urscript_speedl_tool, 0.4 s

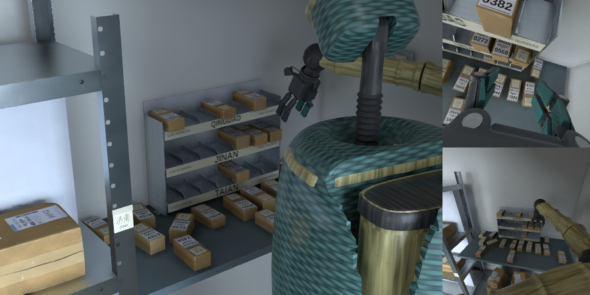R 232 608 1940, -27 88 38, 82 0 57, 74. Base. Camera 910, 0 35 94, 100 1 0

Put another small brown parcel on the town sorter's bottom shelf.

speedl(in_tool([-0.149, 0.163, 0.075, -0.02, 0.00, 0.05]), a=5)
rq_move(85)
set_base([0.000, 0.000, 0.000])
